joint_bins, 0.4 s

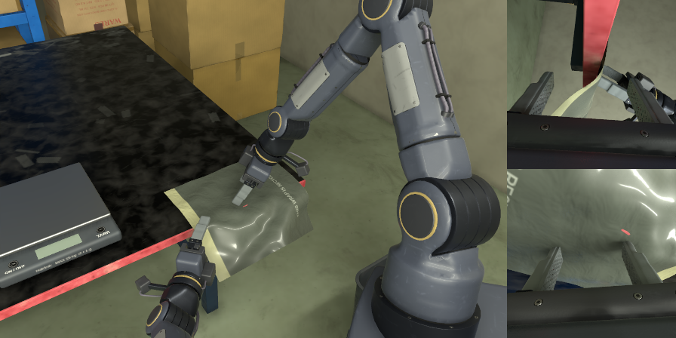R joints 54 33 11 107 1 8 -52, 427 -476 816, 44 0 -90, 1 100 0, 70. L joints 1 117 54 52 31 34 -50, 476 -328 791, 0 -100 0, 0 0 100, 87. Torso joints 519. Camera 259 333 1524, 13 -78 -62, -98 -19 3

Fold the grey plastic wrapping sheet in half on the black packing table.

128 128 128 128 128 128 128 162 126 125 129 131 129 125 131 65 128
